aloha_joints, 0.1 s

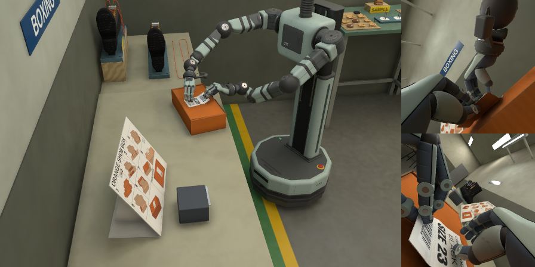R joints 90 20 42 45 -26 -26 -65, 709 -85 885, 30 41 -86, 51 70 51, 18, tips 13 24 104, 18 55 106, 3 56 105, -11 56 102. L joints 63 3 65 68 -65 48 -119, 629 -74 888, 84 -22 -50, -50 4 -86, 0, tips 13 -34 104, 17 -42 105, 3 -44 104, -10 -41 102. Torso joints 697. Base. Camera 1593 1352 1890, -44 -68 -58, -83 56 -1
[1.102, 0.058, 1.134, 1.190, -1.133, 0.840, -2.077, 0.00, 0.013, -0.034, 0.104, 0.017, -0.042, 0.105, 0.003, -0.044, 0.104, -0.010, -0.041, 0.102, 1.564, 0.341, 0.738, 0.782, -0.459, -0.446, -1.133, 0.23, 0.013, 0.024, 0.104, 0.018, 0.055, 0.106, 0.003, 0.056, 0.105, -0.011, 0.056, 0.102, 0.697, 0.000, 0.000, 0.000]

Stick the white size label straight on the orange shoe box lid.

[1.101, 0.058, 1.137, 1.185, -1.125, 0.838, -2.069, 0.01, 0.016, -0.046, 0.099, 0.017, -0.035, 0.102, 0.003, -0.041, 0.103, -0.010, -0.039, 0.101, 1.527, 0.326, 0.746, 0.741, -0.468, -0.456, -1.136, 0.24, 0.013, 0.023, 0.105, 0.018, 0.055, 0.106, 0.003, 0.056, 0.105, -0.011, 0.056, 0.102, 0.697, 0.000, 0.000, 0.000]
